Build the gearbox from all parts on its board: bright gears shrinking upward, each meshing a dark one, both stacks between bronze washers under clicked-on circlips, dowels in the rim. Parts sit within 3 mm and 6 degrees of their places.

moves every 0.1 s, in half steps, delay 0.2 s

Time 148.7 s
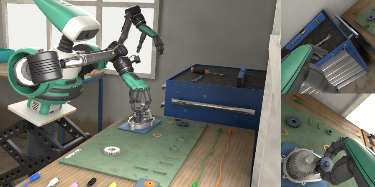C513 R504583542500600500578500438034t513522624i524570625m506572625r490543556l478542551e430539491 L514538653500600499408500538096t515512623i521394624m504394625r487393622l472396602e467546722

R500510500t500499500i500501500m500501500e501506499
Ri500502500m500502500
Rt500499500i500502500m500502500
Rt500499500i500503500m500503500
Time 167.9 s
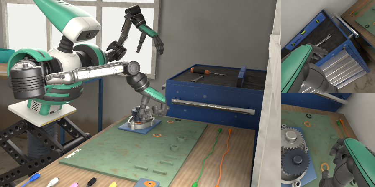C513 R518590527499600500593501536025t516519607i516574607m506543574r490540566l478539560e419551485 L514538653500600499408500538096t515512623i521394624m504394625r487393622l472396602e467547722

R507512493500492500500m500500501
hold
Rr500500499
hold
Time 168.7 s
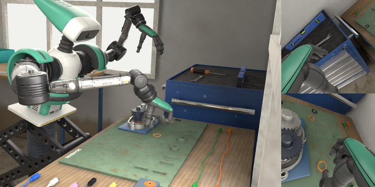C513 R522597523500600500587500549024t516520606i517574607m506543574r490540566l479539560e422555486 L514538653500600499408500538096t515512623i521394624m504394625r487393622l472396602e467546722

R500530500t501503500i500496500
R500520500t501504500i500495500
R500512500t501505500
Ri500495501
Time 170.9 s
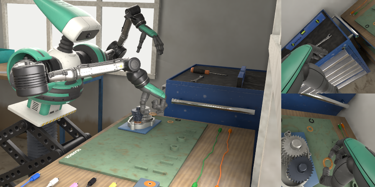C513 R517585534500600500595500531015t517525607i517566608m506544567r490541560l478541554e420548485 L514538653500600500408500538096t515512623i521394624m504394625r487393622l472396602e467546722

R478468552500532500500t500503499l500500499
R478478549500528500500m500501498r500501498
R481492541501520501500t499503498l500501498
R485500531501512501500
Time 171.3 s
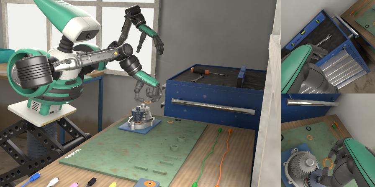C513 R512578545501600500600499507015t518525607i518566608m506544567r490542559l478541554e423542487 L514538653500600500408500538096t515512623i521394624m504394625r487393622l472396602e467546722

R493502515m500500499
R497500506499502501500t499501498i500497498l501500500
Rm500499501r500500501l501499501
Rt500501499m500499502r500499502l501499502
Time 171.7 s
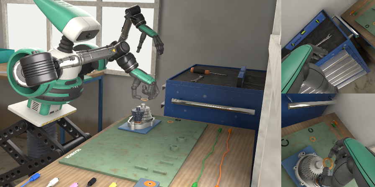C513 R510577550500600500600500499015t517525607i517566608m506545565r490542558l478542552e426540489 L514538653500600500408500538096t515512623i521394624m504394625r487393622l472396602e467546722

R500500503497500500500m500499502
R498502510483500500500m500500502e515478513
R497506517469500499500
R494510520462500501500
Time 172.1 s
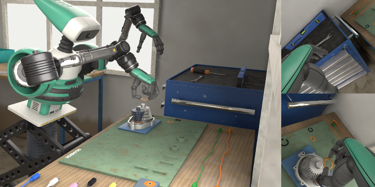C513 R510577551500600498600500499015t517525607i517567608m506544567r490541560l479540554e426540490 L514538653500600500408500538096t515512623i521394624m504394625r487393622l472396602e467546722

R495514518462500501500
R498514513460498499500
R500516508466498499500
R499518504479500501500
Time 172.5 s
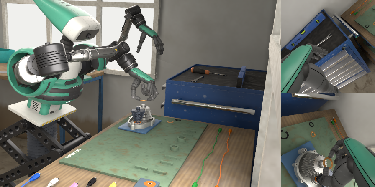C513 R509579553500596472600500499015t517525607i517567608m506544568r490541560l479540554e434534496 L514538653500600500408500538096t515512623i521394624m504394625r487393622l472396602e468547722

R499516499
R499510496
R499504493503500500500
R500502494511500500500
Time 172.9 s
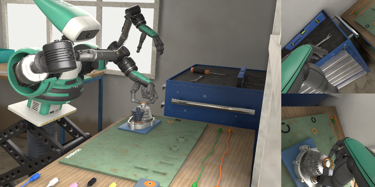C513 R509583553499592460600500499015t517525607i517567608m506544568r490541560l479540554e439532500 L514538653500600499408500538096t515512623i521394624m504394625r487393622l472396602e468547722

R500500494521500499500
R500500494531500498500
R499502496537500498500e462524467
R499504496540500501500
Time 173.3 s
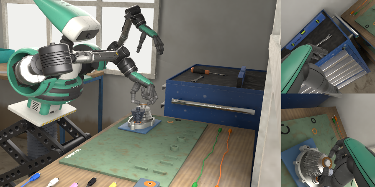C513 R509583553500595469600500499015t517525607i517566607m506544568r490541560l479540554e436534498 L514538653500600499408500538096t515512623i521394624m504394625r487393622l472396602e468547722

R499506499537500501500
R500506500527500499500
R500508503517500500500i500498500
R500510503t500501500i500499500
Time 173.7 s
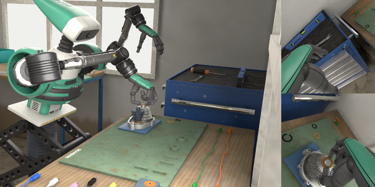C513 R509584553500600495600500499015t517525606i517566607m506544568r490541560l479540554e429540491 L514538653500600499408500538096t515512623i521394624m504394625r487393622l472396602e468547722

Rt500499500i500501500
R500508500t500498500i500502500
R500508500t500497500i500502500
Rt500497500i500503500
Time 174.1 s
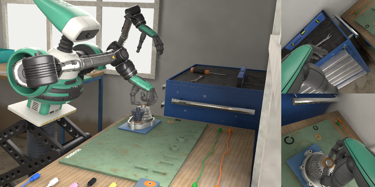C513 R509585553500600500600500499015t517525606i517567607m506544568r490541560l479540554e427542489 L513538653500600499408500538096t515512623i521394624m504394625r487393622l472396602e468547722

Rt500497500
R499494501t500499500m500500501r500500501l500500501
R500478500t500501500m500500504r500500502l500499502
R504466501500502500500m500500505l500499504
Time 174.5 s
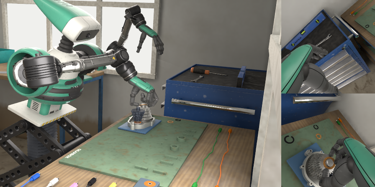C513 R509586553500600500600500499021t517521606i517570607m506544568r490541560l479540554e427542489 L514538653500600499408500538096t515512623i521394624m504394625r487393622l472396602e468547722

R514464506500504500500i499501500r500500502l500499504
R527476510500510500500m500500502r499500502l500500502
R541494516500518500500l500500501e542484529
R549510519500526500500m500500501r500500502e550484538
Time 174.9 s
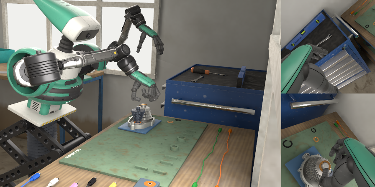C513 R511580554500600500600500497020t517522606i517571607m506544573r490541563l479539558e428540491 L513538653500600500408500538096t515512623i521394624m504394625r487393622l472396602e468547722

R556524521500532500500
R559532524500536500500r500500502l501500501
R559542524500536500500r500499501
R559544524500536500500r500499501
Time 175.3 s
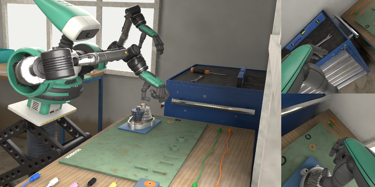C513 R521582558500600500598500478020t517523606i517572607m506544574r490541565l478539559e438537498 L514538653500600500408500538096t515512623i521394624m504394625r487393622l472396602e468547722

R558546522499534499500
R552544522499528499500
R539536518500518497500
R528526512501510499500
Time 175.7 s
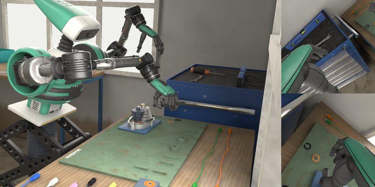C513 R533591563499600500589501455020t517523606i517572607m506544574r490540566l479539560e451540510 L514538653500600500408500538096t515512623i521394624m504394625r487393622l472396602e468547722

hold
R504502501
hold
hold
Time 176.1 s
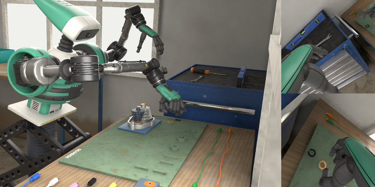C513 R538596565500600500586500449020t517523606i517572607m506544574r490540566l479539560e456543516 L514538653500600500408500538096t515512623i521394624m504394625r487393622l472396602e468547722

R500518500e503498503
R500536500e503508500
R499542499
R499530499t500503500i500498500
R499520499t500505500i500496500
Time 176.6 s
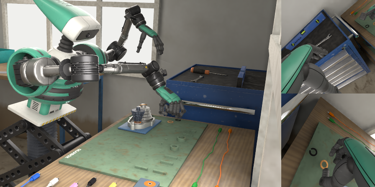C513 R538599565500600500586500449020t517523606i517572607m506544574r490540566l479539560e456543516 L514538653500600499408500538096t515512623i521394624m504394625r487393622l472396602e468547722

R499512501i500496500
Ri500496500
Ri500496501
Rt500501500i500496501
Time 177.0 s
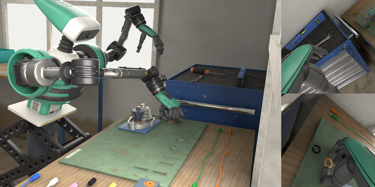C513 R538604565500600500586500449014t517527606i517568607m506544574r490540566l479539560e456546516 L514538653500600499408500538096t515512623i521394624m504394625r487393622l472396602e467546722

Rt500502500i500496501
Rt500503500i500496501
Rt500500499i500499500
Rt500503498i500497498m500500498r500500498l500500498
R499496501m500500497r500500497l500500497
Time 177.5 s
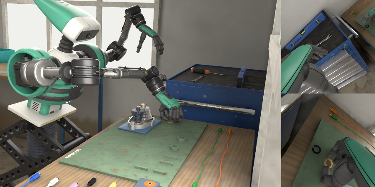C513 R538604565501600500586500449011t517528607i517565608m506544574r490540566l479539560e457546516 L514538653500600499408500538096t515512623i521394624m504394625r487393622l472396602e468547722

R499486501t501504499i501496499m500500497r500500497
R500478500m500500497r500500497l501500497
R497474497t500503499m500500497r500500497
R489466491m500500497r500500497l500501498
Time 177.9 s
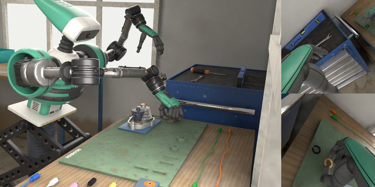C513 R538602565500600500586500449011t518528606i518565607m506544571r490540563l479539557e457546516 L514538653500600500408500538096t515512623i521394624m504394625r487393622l472396602e467547722

R479456484m500500497r500501497l500500498
R464444471e470470466
R450436459m500500497l500501498e456462454
R436436451
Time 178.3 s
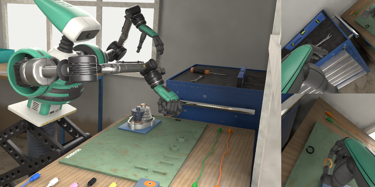C513 R535595563500600500586500449011t518528607i518565608m506544567r490541559l479540554e455543514 L514538653500600499408500538096t515512623i521394624m504394625r487393622l472396602e467546722

R429440446499500501500m500501499r499501499
R425448442
R423456441
R426472441e423492446
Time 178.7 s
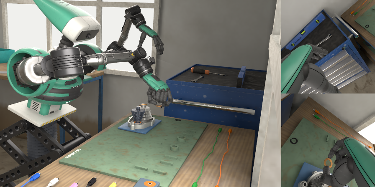C513 R522582553500600500586500449011t518528607i518565608m506544565r490541558l478541553e444537503 L514538653500600499408500538096t515512623i521394624m504394625r487393622l472396602e468547722

R433486448
R448500461
R465508475
R482508487
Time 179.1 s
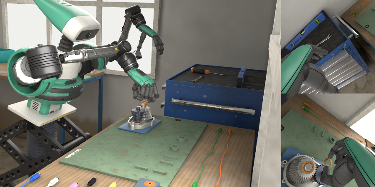C513 R508577542500600500586500449011t518528607i518565608m506545565r490542558l478541552e429535492 L513538653500600499408500538096t515512623i521394624m504394625r487393622l472396602e468547722

hold
hold
hold
R498500507487500507500
R500502514473500515500
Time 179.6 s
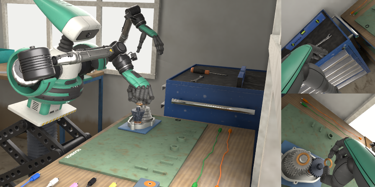C513 R505579539500600500586500449011t518528607i518565608m506545565r490542558l478541552e424537489 L514538653500600499408500538096t515512623i521394624m504394625r487393622l472396602e468547722

R500504520466500519500
R500508517466500519500
R498510513469500519500
R500510508470500518500e542476543
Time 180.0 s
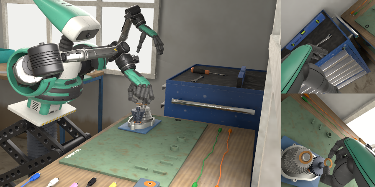C513 R504579541491599486586500449011t518528607i518565608m506545565r490542558l478541552e432533494 L514538653500600500408500538096t515512623i521394624m504394625r487393622l472396602e468547722

R501514504480500511500e529488530
R501516501e514502512
R497514497e501506499
R494506494
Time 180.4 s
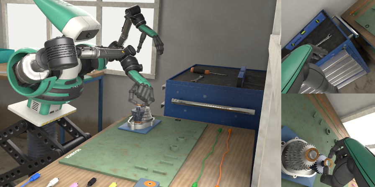C513 R504581542480592467586500449011t518528607i518565608m506545565r490542558l478541552e440530503 L514538653500600500408500538096t515512623i521394624m504394625r487393622l472396602e468547722

R494502494507500496500
R497502494516500490500
R497500494526500486500
R497502494533500482500
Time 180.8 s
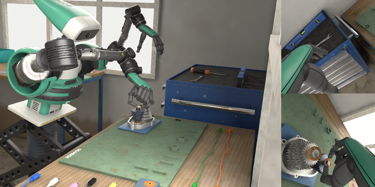C513 R503583541481593468586500449011t518528607i518565608m506545565r490542558l478541552e439531502 L514538653500600499408500538096t515512623i521394624m504394625r487393622l472396602e468547722

R497502497534500481500
R499504499531500481500
R500506500524500485500
R500506500516500490500t500503499i500497499
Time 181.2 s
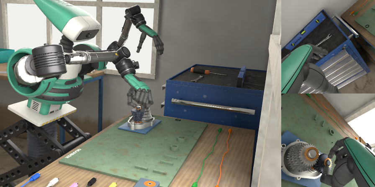C513 R503584541492599487586500449011t518528607i518565608m506545565r490542558l478541552e431535494 L514538653500600499408500538096t515512623i521394624m504394625r487393622l472396602e468547722

R500506500509500494500t500501500i500499500
R500504500t500499500i500501500
R500504500t500498500i500502500
Rt500497500i500503500m500500501r500500501l500500501
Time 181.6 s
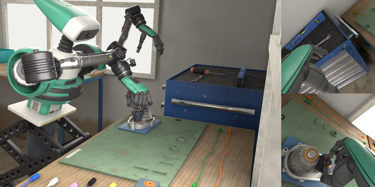C513 R504585542500600500586500449011t518528607i518565608m506545565r490542558l478541552e426539489 L514538653500600499408500538096t515512623i521394624m504394625r487393622l472396602e468547722

Rt499497500i499504500m500499505r500500503l501498502
Rt499497500l501498503
R500496500t500501500i499500500m500499508r500499507l501499506
R500482500t500504499i500496499m500500504r500499505l500500504e501488504
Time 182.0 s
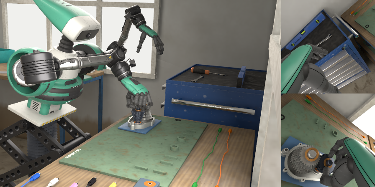C513 R504586542500600500586500449015t517526607i518567608m506544567r490541559l478540554e426540489 L514538653500600499408500538096t515512623i521394624m504394625r487393622l472396602e468547722

R500466503t501505499m500500499r500500501l500501500e501480507
R501462507500504500500r500500497e507478510
R504466513500510500500t500499500i500500501m500500502r500500502l500500502
R507482519499518501500t500500499i500498500m500500502r500500501l500500501
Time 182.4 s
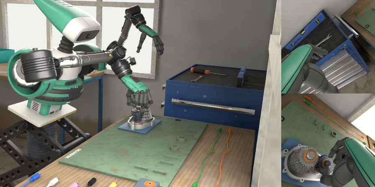C513 R504582542500600500586500449011t517529606i518565607m506544571r490541564l479540557e426536490 L514538653500600500408500538096t515512623i521394624m504394625r487393622l472396602e467546722

R511492523499526501500t500499501i500501501m500500503r500500502l500500502
R511500526500532500500r500500501
R512504527500536500500t500499501
R509506527500534500500
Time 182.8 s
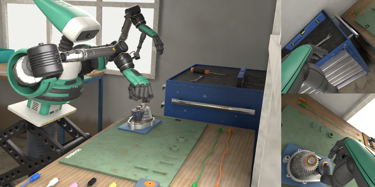C513 R505578545500600500580500439010t517529606i518565607m506543573r490541565l478540559e431534494 L514538653500600500408500538096t515512623i521394624m504394625r487393622l472396602e467546722

R511508526500530500500
R508506523500524500500e529486533
R507504519500516500500e518478527
R504500510500508500500e510488516
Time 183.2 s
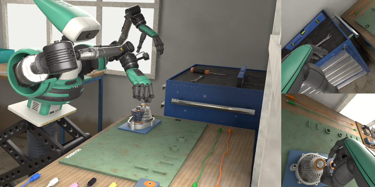C513 R508580551500600500561500421012t517528607i518566608m506543574r490541566l478540559e442532503 L514538653500600500408500538096t515512623i521394624m504394625r487393622l472396602e467546722

Re506500506
hold
hold
R497500500500504500500e499490504
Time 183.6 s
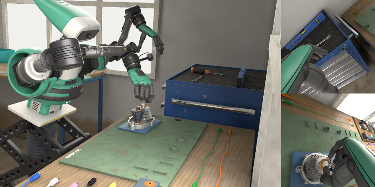C513 R508580553500600500557500418012t517528607i518566608m506543574r490541566l478540559e443530505 L514538653500600499408500538096t515512623i521394624m504394625r487393622l472396602e467547722

R496500499500508500500e497484506
R496500499500510500500e498480510
R497500500500510500500e503486511
R496502501500512500500e501482513
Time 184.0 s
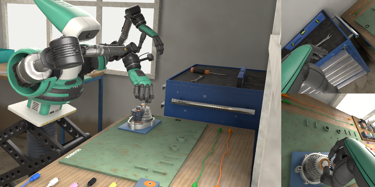C513 R508580553500600500555500416012t517528607i518566608m506543574r490541566l478540559e443529506 L514538653500600499408500538096t515512623i521394624m504394625r487393622l472396602e467546722

R494502500500512500500
R496506499500510500500e500488508
R496512499500506500500e500488508
R497514500500504500500
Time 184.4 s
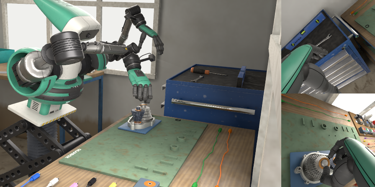C513 R507580553500600500548500412012t517528607i518566608m506543574r490541566l478540559e443525508 L514538653500600499408500538096t515512623i521394624m504394625r487393622l472396602e468547722

R497514500
R497516500
R500514500
R500502500
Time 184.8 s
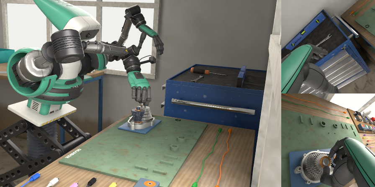C513 R507583553500600500545500411012t517528607i518566608m506543574r490541566l478540559e443524509 L514538653500600499408500538096t515512623i521394624m504394625r487393622l472396602e468547722

R500488500
R499478501
R499480501
R500486500
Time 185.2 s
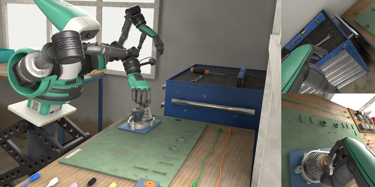C513 R507584553500600500545500411012t517528607i518566608m506543574r490541566l478540559e443525509 L514538653500600499408500538096t515512623i521394624m504394625r487393622l472396602e468547722

hold
hold
hold
R500486500497496500500t499495500i499505499
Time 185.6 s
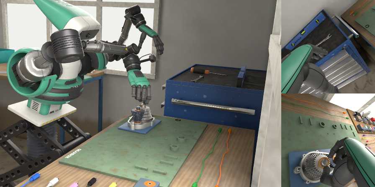C513 R507581553500600500545500411012t517528607i518566608m506543574r490541566l478540559e443524509 L514538653500600499408500538096t515512623i521394624m504394625r487393622l472396602e468547722

R499474501497492500500t499492501i499508500
R500472503493480501500
R499482504490470504500t500497500e489488497
R500490506486458503500t500499499i500501500e485488493
R500496506483448503500e480490488
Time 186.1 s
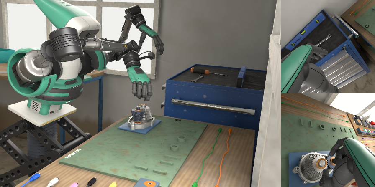C513 R507577553500600498551498414022t517521607i517573608m506543574r490541566l478540559e442522509 L514538653500600499408500538096t515512623i521394624m504394625r487393622l472396602e468547722

R500498506482442504500
R497500506480440505500
R497498506480438505500
R498500507482438504500e474502475
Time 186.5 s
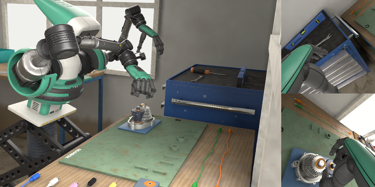C513 R507576554499599486577491437024t517520606i517574608m506543574r490541566l478540559e439521507 L514538653500600499408500538096t515512623i521394624m504394625r487393622l472396602e467546722

R498502507482440504500
R497502506482440504500
R496506504480440505500
R497504503480438505500e468510473
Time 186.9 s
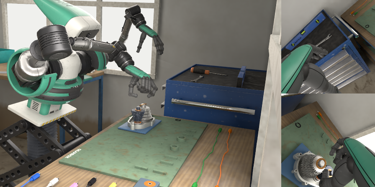C513 R507576555505596473596488476024t517520606i517574608m506543574r490541566l478540559e434521502 L514538653500600499408500538096t515512623i521394624m504394625r487393622l472396602e468547722

R496506504482438504500
R496504504482440504500
R497504506482446504500
R499502504484452504500
